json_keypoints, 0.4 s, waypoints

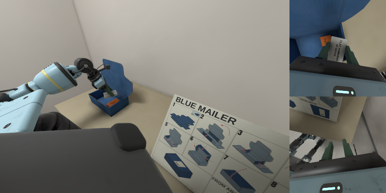R 366 -214 265, 24 9 -97, 74 -66 12, 31. L 264 623 141, 45 -4 -89, -9 -100 0, 48. Base. Head 59 36. Camera 181 75 479, 42 69 -59, 86 -52 0
{"right": {"points": [337.5, -224.8, 381.0, 347.2, -197.5, 261.8, 384.7, -230.8, 268.0]}, "left": {"points": [209.7, 627.4, 248.2, 261.1, 589.0, 141.3, 267.1, 656.7, 141.5]}, "base": [0.0, 0.0, 0.000], "head": [1.026, 0.627]}

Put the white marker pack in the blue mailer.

{"right": {"points": [337.6, -224.7, 381.4, 347.5, -197.4, 262.3, 384.9, -230.8, 268.5]}, "left": {"points": [179.3, 703.4, 229.3, 240.4, 693.8, 122.4, 222.4, 749.2, 123.0]}, "base": [0.0, 0.2, 0.000]}
